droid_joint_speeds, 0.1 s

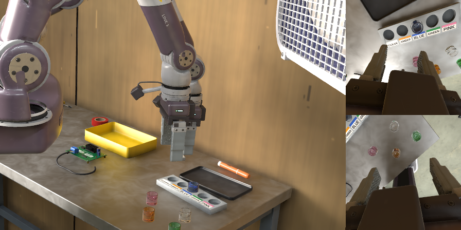R joints -16 17 37 97 0 29 17, 404 -88 210, 0 0 -100, 0 -100 0, 94. L joints -12 46 18 85 0 31 13, 488 97 139, -1 0 -100, 0 -100 0, 58. Torso joints 871. Camera 112 -1255 683, 23 92 -31, 97 -22 7

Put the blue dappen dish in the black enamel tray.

[0.00, -0.01, 0.00, 0.01, 0.00, 0.00, 0.00, 0.00, -0.11, 0.55, -0.10, -0.53, 0.00, 0.07, 0.11, 0.38, 0.000]
